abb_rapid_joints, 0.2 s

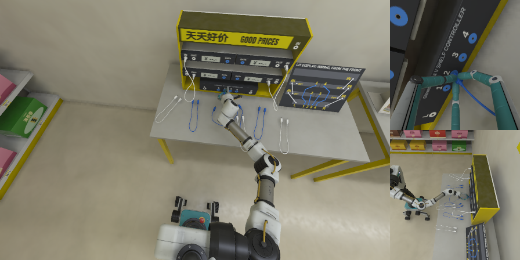R joints 70 22 -72 69 15 -46 -113, 947 -103 54, 86 8 -50, -51 7 -86, 4, tips 0 -1 196, 9 8 198, -10 8 198. Torso joints 256. Base. Camera 146 3 960, 45 7 -89, 14 -99 0
MoveAbsJ [69.8,22.1,-72.2,69.5,15.1,-45.9,-112.8], vmax, fine, tool0;
g_MoveTo 4.3;
Set_thumb [0.0,-1.2,196.5];
Set_index [9.2,7.5,198.1];
Set_middle [-9.9,7.8,198.0];
Set_torso [255.8];
Set_base [0.0,0.0,0.0];

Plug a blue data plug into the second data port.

MoveAbsJ [68.2,23.0,-69.0,68.6,17.4,-40.0,-110.2], vmax, fine, tool0;
g_MoveTo 31.4;
Set_thumb [0.0,7.5,193.6];
Set_index [-28.8,-7.5,178.2];
Set_middle [28.0,-6.2,179.0];
Set_base [0.1,-0.2,0.0];
